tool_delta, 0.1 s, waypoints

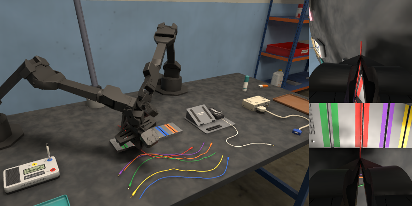R -37 522 725, 15 96 23, 79 -25 56, 0. L -114 515 860, -50 75 -44, 58 67 47, 0. Camera 539, 1 42 91, 100 -3 0

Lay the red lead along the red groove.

R500499502500499500500 L500504502500501499501
